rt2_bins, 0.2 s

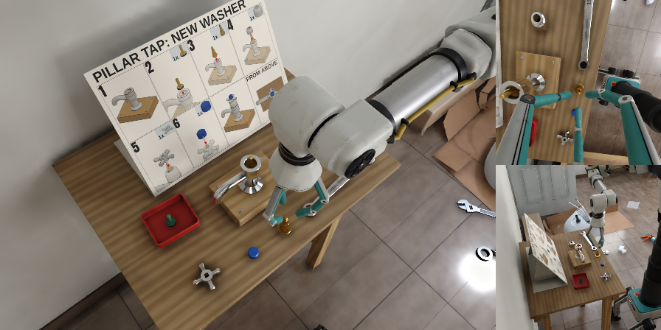R 405 -83 936, 0 0 -100, -95 32 0, 32, tips 0 -22 199, 20 11 199, -19 11 200. Base. Camera 177 175 1633, 43 -31 -85, -59 -81 0

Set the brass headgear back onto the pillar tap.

0 127 127 120 128 128 119 208 128 128 128 128 128 128 128 128 128 128 128 128
